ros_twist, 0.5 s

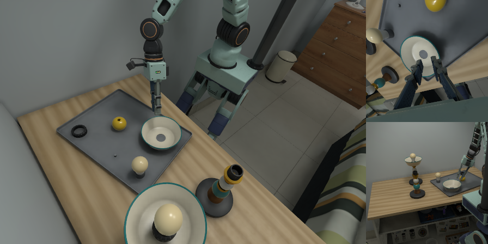R 451 -44 123, 21 33 -92, -48 -79 -39, 25. Camera 859 290 667, -59 -29 -75, -60 78 17

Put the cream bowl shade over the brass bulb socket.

twist: {linear: {x: -0.017, y: -0.057, z: -0.049}, angular: {x: 0.07, y: -0.05, z: 0.36}}
gripper: {position: 0.025}
